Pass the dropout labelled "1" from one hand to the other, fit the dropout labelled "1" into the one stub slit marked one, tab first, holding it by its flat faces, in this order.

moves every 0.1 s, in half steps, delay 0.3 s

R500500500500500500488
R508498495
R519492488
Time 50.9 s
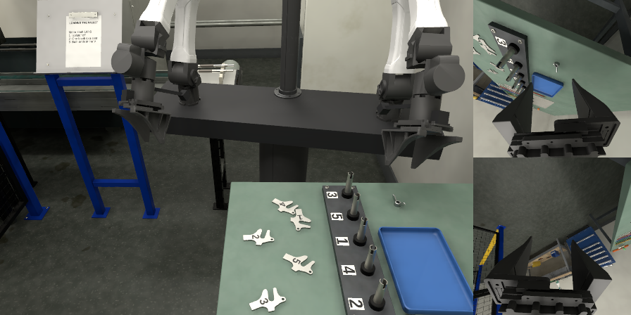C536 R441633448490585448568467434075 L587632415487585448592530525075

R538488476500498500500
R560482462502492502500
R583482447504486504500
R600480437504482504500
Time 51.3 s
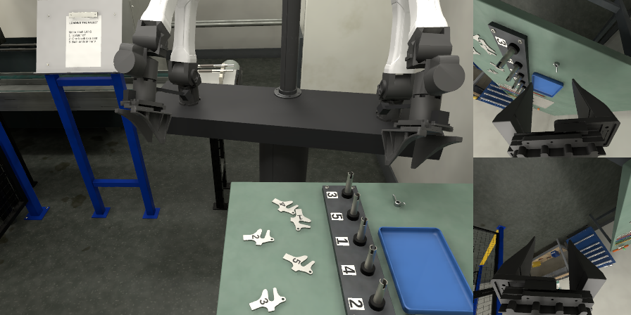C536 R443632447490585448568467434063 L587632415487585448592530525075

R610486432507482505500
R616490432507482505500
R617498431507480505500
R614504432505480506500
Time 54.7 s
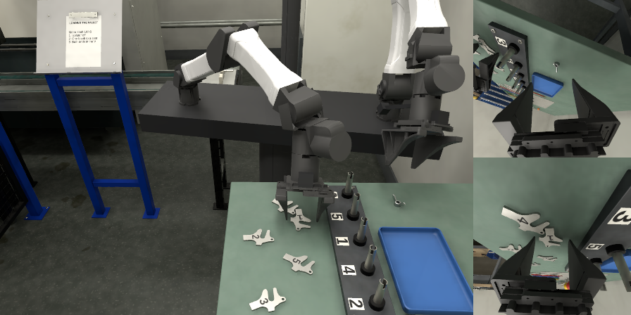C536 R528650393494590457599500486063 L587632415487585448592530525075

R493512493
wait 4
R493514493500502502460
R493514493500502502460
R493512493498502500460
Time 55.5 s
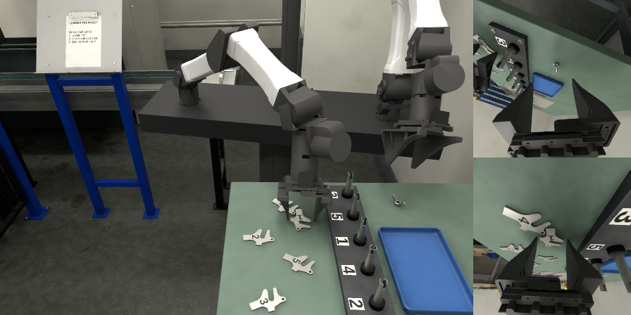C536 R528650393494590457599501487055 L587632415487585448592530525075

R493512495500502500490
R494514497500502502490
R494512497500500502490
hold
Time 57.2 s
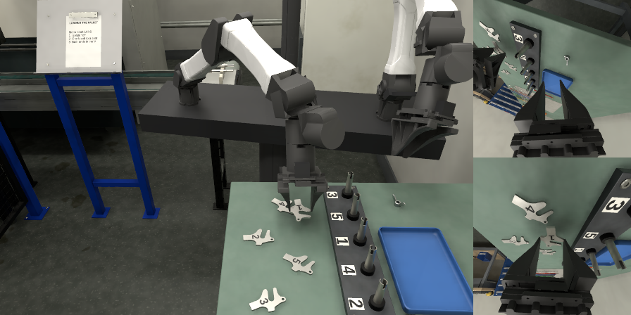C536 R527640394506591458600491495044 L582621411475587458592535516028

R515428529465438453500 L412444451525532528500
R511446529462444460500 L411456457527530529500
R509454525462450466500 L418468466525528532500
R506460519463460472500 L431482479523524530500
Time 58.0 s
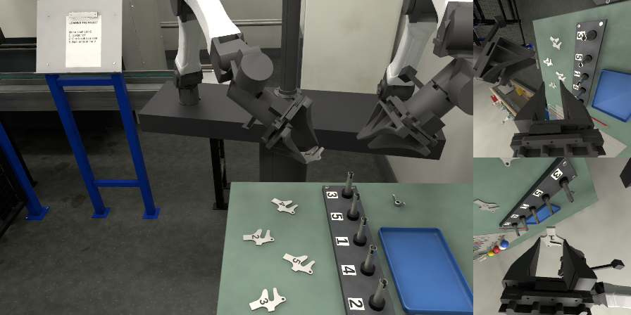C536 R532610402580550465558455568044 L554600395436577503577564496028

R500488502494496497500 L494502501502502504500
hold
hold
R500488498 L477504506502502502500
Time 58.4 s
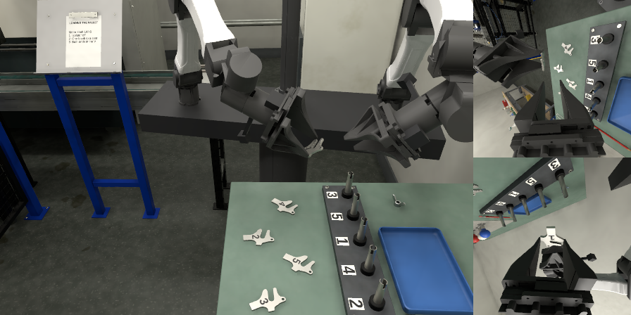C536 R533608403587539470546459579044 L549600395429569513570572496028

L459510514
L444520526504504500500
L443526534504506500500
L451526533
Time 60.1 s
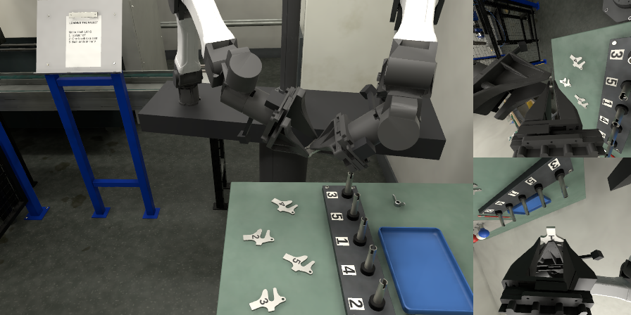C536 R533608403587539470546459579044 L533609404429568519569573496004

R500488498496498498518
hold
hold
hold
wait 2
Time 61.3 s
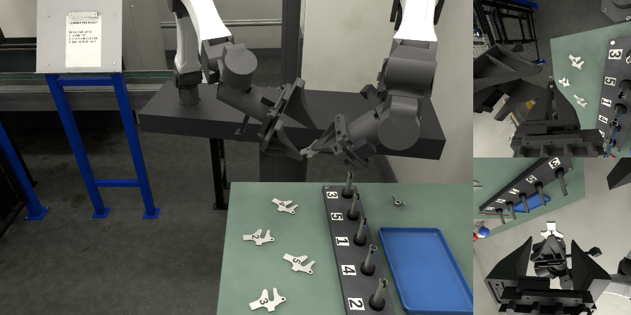C536 R530606403587539470546460579075 L535609403431570518570571495003

R515508492500504556500 L565504411466488443500
R531522491499498548500 L569514410466486443500
R532528495502496534500 L562524423468486447500
R524526498502498524500 L553528434469486453500
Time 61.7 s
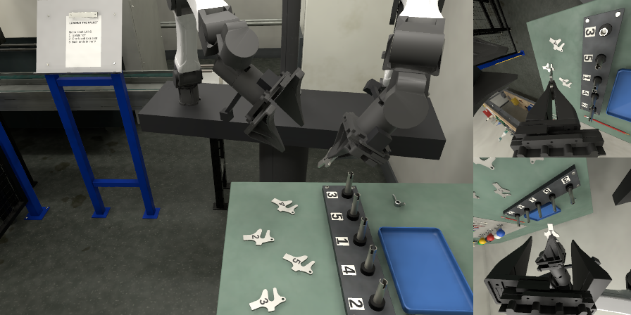C536 R524602404572562467558473577075 L543608392453588501587547489003

R514516501501498514500 L537530452474486461500
L521528468477488468500
L508526483484492478500
R502500498500500500500 L503520494488496485500
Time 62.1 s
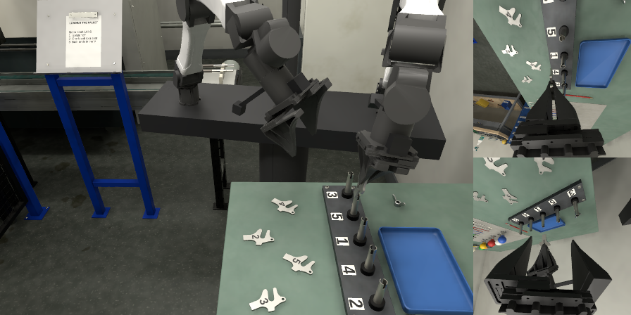C536 R529606403558575468561486578075 L554613378485597479599513491003

L500508498493498493500
hold
hold
hold
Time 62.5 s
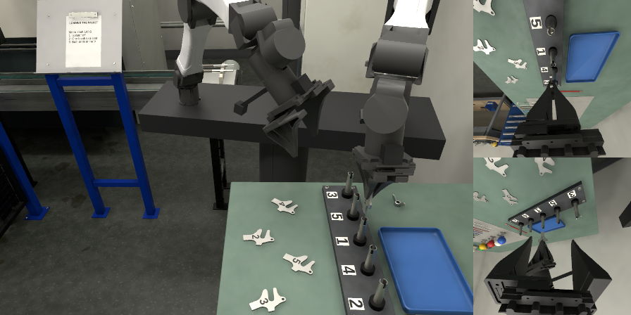C536 R529606402557576469561486578075 L556618375500595470600498495003

L502500496498500500500
L504510496498502498500
L502516496498504498500
L502518496
L500512498
L504508496
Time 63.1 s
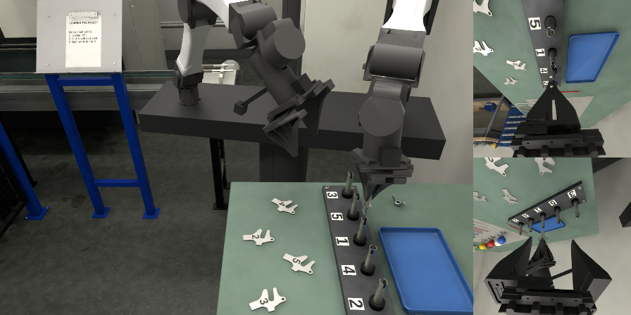C536 R529606403557576469561486578075 L557619375501595470600497495003

L502506498
hold
hold
hold
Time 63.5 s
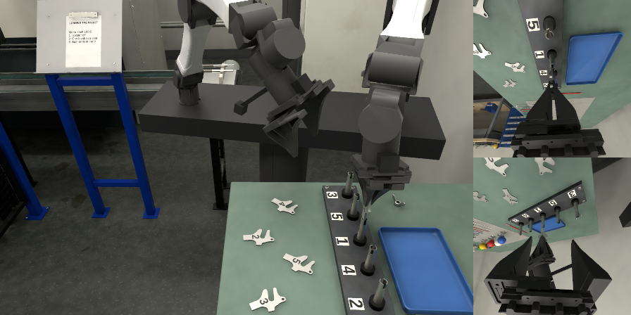C536 R529606403557576469561486578075 L557622375501595469600497494003

L506504497502502500500
L510508497502504500500
L514506499
L518506500
L516504502502500498500
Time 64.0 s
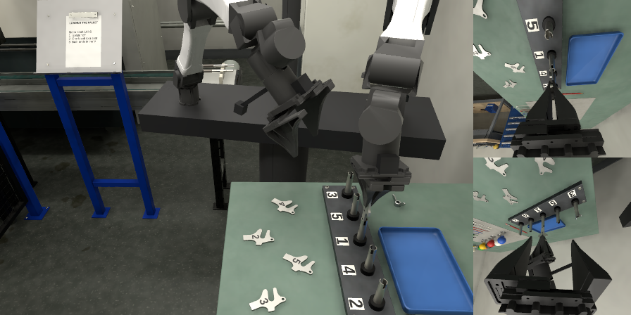C536 R529606403557576469561486578075 L557623375501595470600497493003

L512500503
L506498501
L498498502
hold
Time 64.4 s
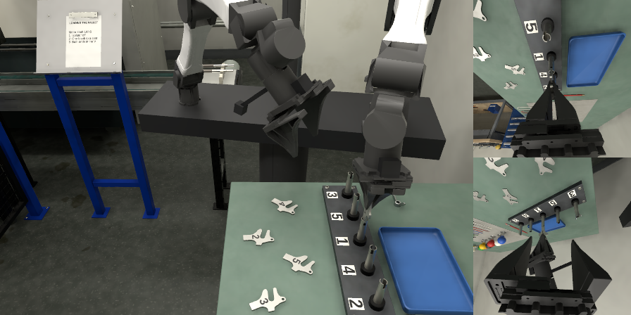C536 R529606403557576469561486578075 L557624375499596471600498491003

L502498500
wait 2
L500502498500500496509
L500504496
L499510494500498496500
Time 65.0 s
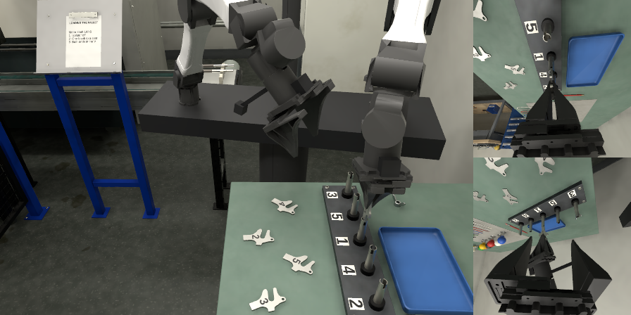C536 R529606403557576469561486578075 L557624375500596471600498492003

L500512496
hold
L502498496
L502496498
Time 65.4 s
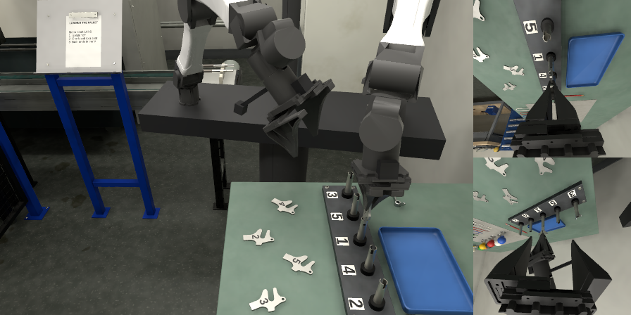C536 R529606403557576469561486578075 L557625375501596471600496492004

L498494498
hold
hold
hold
L500498496498500500500
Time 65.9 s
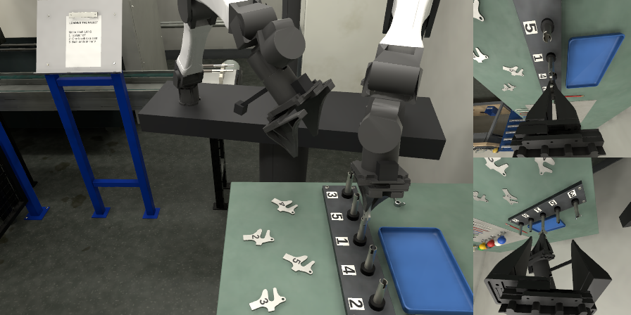C536 R529606403557576469561486578075 L557625375502596471600496492004

L500500498
L498504498
L502506498
L498500498
L498494498
L502492498
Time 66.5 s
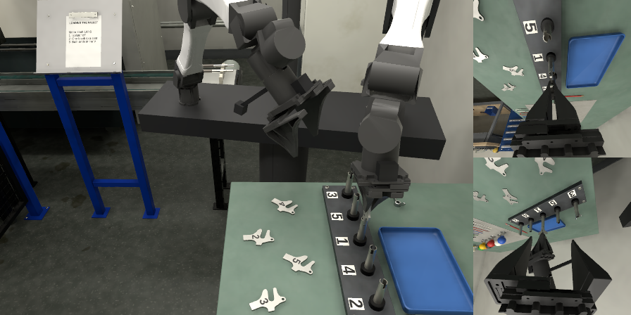C536 R529606403557576469561486578075 L557625375501596471600496492004

L500490498
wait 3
L500498496
L500504496
L500502498
L500498498
L500498500
hold
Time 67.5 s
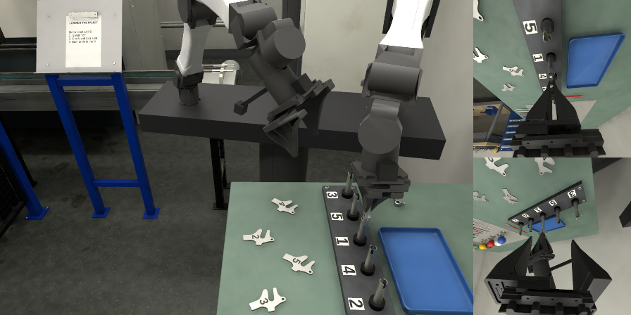C536 R529606403557576469561486578075 L557626375501596471600496492004

hold
L500498498500500500526
hold
hold
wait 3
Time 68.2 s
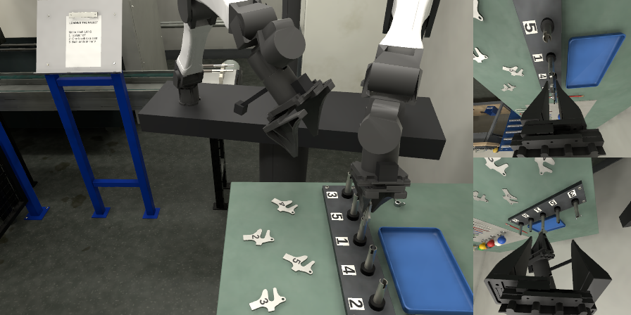C536 R529606403557576469561486578075 L557625375501596471600496493025

L502482504500500500515
L503460510
L506434521
L513416531
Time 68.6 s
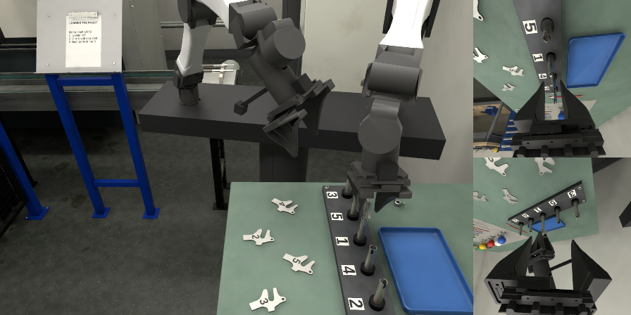C536 R529606403557576469561486578075 L557625375501596471600496492041

L519412542
L519422546
L519442542
L516464539
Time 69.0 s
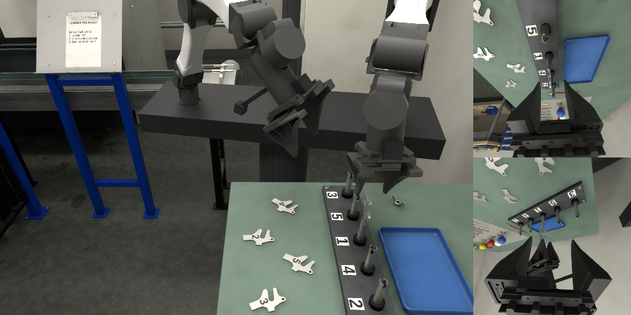C536 R529606403557576469561486578075 L559615379502596472600496492045

L511484527
hold
hold
hold
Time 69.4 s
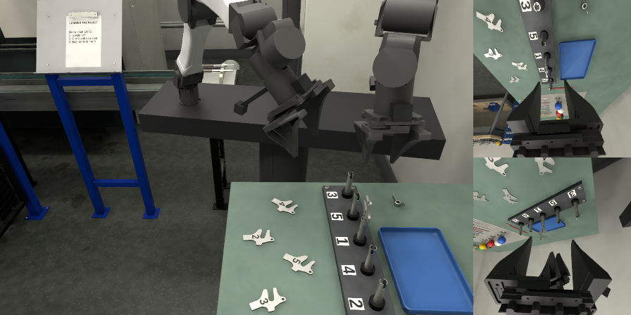C536 R530606403557576469561486578075 L562605386501596470600496492045

L501496506500500500500
hold
hold
hold
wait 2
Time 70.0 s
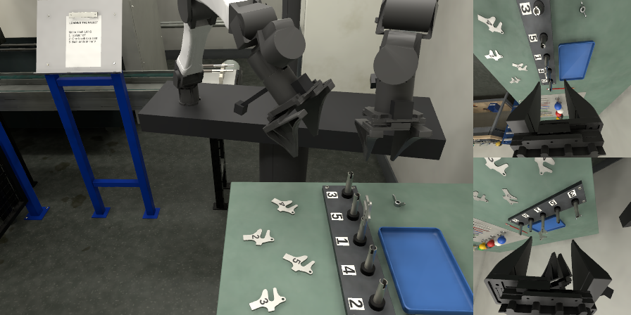C536 R529606403557576469561486578075 L562605387501596471600496492045

hold
hold
hold
hold
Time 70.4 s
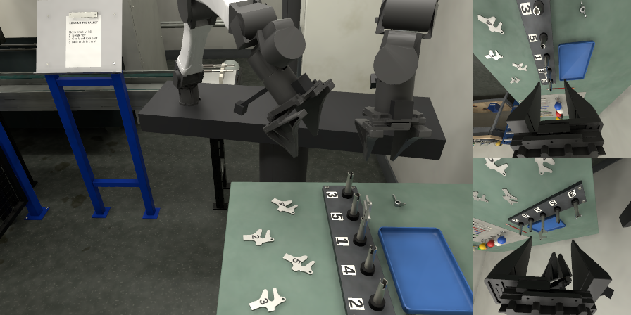C536 R529606403557576469561486578075 L562605387501596471600496492045

hold
hold
hold
hold
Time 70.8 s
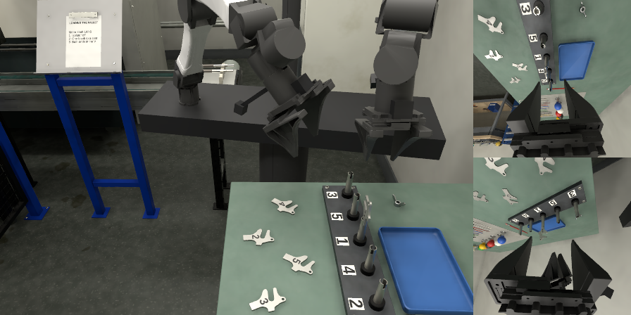C536 R529606403557576469561486578075 L562605387501596471600496492045

done
